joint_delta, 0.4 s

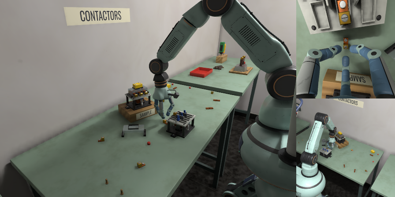R joints -9 31 105 2 44 -43, 434 84 49, -14 2 -99, 63 78 -7, 22, tips 0 -19 146, 16 10 147, -16 9 146. Torso joints 286. Base. Camera 3 807 512, 54 -74 -41, -81 -58 -3

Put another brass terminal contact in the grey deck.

R500508499501492504500t500500500i500500500m500500500 B500500500
